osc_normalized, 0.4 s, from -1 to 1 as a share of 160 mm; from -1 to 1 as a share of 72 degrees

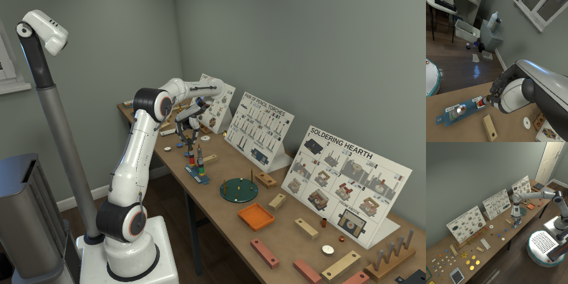R 384 507 166, 0 -1 -100, -82 57 -1, 11, tips 21 49 176, 34 78 178, 9 84 177, -14 57 88, -30 57 79. Base. Camera 153 -734 827, 24 85 -48, 95 -30 -7

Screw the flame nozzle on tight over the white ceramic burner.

[0.004, -0.003, 0.000, 0.004, 0.002, -0.519, 1.00, 0.003, 0.020, -0.007, -0.007, -0.015, -0.002, -0.006, -0.009, -0.002, 0.001, 0.007, -0.030, -0.004, 0.009, -0.023, 0.000, 0.000, 0.000]
